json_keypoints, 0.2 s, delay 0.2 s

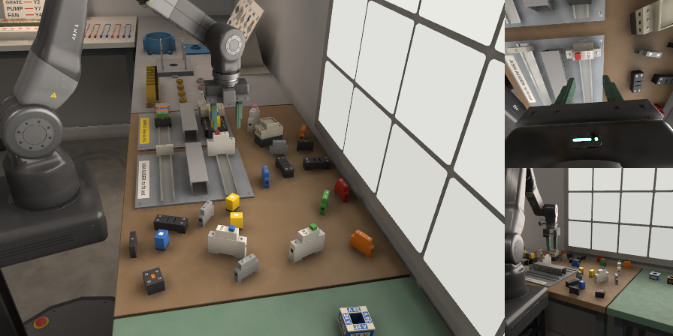R 526 21 975, 0 0 -100, 98 -21 0, 52. Base. Camera 135 -936 1494, 37 76 -54, 90 -43 3
{"arm": {"points": [525.8, 20.7, 1095.4, 490.9, 28.1, 975.3, 561.3, 13.0, 975.5]}, "base": [0.0, 0.0, 0.000]}

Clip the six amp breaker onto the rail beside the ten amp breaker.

{"arm": {"points": [530.6, -82.9, 1106.5, 492.4, -77.7, 986.6, 568.8, -87.6, 986.5]}, "base": [-0.1, 0.0, 0.000]}
